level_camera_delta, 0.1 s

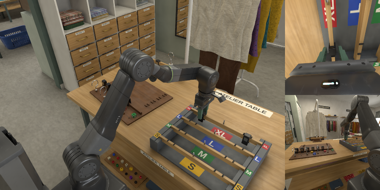R 268 759 843, 0 100 0, -70 -1 -72, 38. Base. Camera 834, -3 59 80, 100 5 0

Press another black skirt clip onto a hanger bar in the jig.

R500485500
